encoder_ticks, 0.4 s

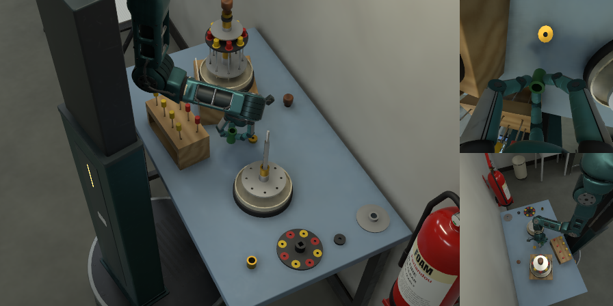R joints 51 -11 95 44 -103 86, 244 -67 81, -9 23 -97, -64 -76 -12, 22, tips 0 -17 152, 18 11 152, -16 9 152. Torso joints 818. Base. Camera -500 -1004 1503, 38 49 -79, 79 -61 1
2630,1920,3128,2553,872,3022,22,0,-17,152,18,11,152,-16,9,152,818,0,0,2048

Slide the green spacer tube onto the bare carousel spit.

2691,1878,3418,2573,878,3346,6,0,-6,146,3,1,144,-1,1,144,818,0,0,2048
